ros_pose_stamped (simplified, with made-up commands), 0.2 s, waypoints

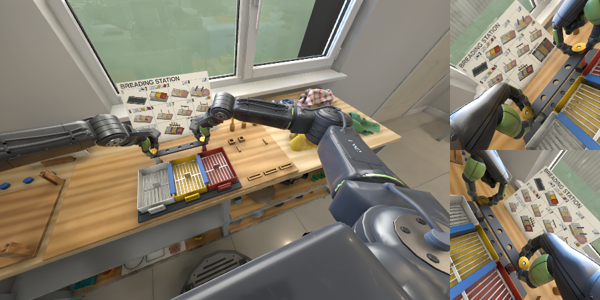R 555 -99 926, 0 1 -100, 90 44 1, 21, tips 15 28 124, 24 64 125, 7 66 125, -10 41 57, -22 41 51. L 558 102 926, 0 2 -100, -95 32 1, 22, tips 16 -27 124, 24 -65 125, 6 -64 125, -10 -41 57, -21 -41 52. Base. Camera 98 -28 1370, 62 -23 -75, -35 -94 0
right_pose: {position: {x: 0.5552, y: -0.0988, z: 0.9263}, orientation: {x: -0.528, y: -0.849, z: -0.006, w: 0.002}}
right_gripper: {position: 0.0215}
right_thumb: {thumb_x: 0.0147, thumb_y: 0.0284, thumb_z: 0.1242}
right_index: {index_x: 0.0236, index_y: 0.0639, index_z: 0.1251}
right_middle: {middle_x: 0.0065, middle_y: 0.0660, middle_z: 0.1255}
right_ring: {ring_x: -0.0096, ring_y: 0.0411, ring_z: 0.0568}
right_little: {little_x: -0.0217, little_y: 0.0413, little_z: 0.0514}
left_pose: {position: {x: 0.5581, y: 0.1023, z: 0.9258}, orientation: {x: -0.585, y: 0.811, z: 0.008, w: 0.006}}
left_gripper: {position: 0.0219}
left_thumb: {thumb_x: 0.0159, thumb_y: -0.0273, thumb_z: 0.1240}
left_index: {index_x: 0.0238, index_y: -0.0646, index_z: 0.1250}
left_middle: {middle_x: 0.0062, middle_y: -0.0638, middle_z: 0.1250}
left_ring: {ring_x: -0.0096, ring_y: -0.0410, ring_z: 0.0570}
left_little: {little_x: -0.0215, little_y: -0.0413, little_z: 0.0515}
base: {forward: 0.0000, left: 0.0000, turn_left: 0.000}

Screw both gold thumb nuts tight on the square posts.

right_pose: {position: {x: 0.5560, y: -0.0975, z: 0.9271}, orientation: {x: -0.646, y: -0.764, z: -0.006, w: 0.001}}
right_gripper: {position: 0.0069}
right_thumb: {thumb_x: 0.0161, thumb_y: 0.0421, thumb_z: 0.1205}
right_index: {index_x: 0.0227, index_y: 0.0587, index_z: 0.1235}
right_middle: {middle_x: 0.0062, middle_y: 0.0585, middle_z: 0.1227}
right_ring: {ring_x: -0.0101, ring_y: 0.0419, ring_z: 0.0561}
right_little: {little_x: -0.0214, little_y: 0.0413, little_z: 0.0514}
left_pose: {position: {x: 0.5590, y: 0.1031, z: 0.9258}, orientation: {x: -0.462, y: 0.887, z: 0.007, w: 0.003}}
left_gripper: {position: 0.0072}
left_thumb: {thumb_x: 0.0150, thumb_y: -0.0401, thumb_z: 0.1207}
left_index: {index_x: 0.0227, index_y: -0.0574, index_z: 0.1230}
left_middle: {middle_x: 0.0060, middle_y: -0.0582, middle_z: 0.1229}
left_ring: {ring_x: -0.0101, ring_y: -0.0414, ring_z: 0.0566}
left_little: {little_x: -0.0212, little_y: -0.0414, little_z: 0.0514}
base: {forward: 0.0000, left: -0.0001, turn_left: 0.000}
